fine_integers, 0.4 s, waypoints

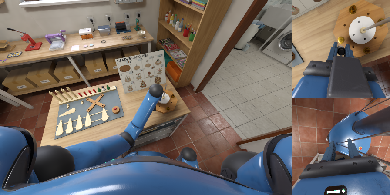R 83 -216 697, -34 1 -94, -58 79 22, 40. L 523 -40 896, 41 1 -91, -20 -97 -10, 25. Base. Camera 102 2 1498, 58 2 -82, 3 -100 0
8324,-21599,69669,9183,-26566,-1707,3995,52268,-4030,89580,-29989,3428,-6471,2534,0,0,0

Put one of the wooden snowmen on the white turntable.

8330,-21598,69667,9182,-26567,-1716,3995,54438,-12406,87724,-30233,-192,-6966,0,-11,7,1
